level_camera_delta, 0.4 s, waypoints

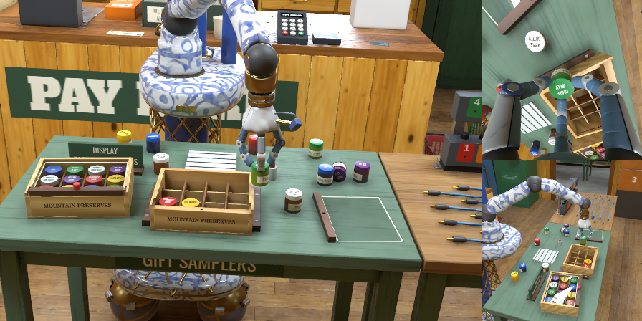R 75 625 1300, 5 100 -3, -87 3 -50, 38, tips 0 -27 146, 23 13 146, -24 14 146. Base. Camera 760, 2 43 90, 100 -4 0

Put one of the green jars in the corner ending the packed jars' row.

R472500469502574496485t500508497i491495496m510493496 B500500500
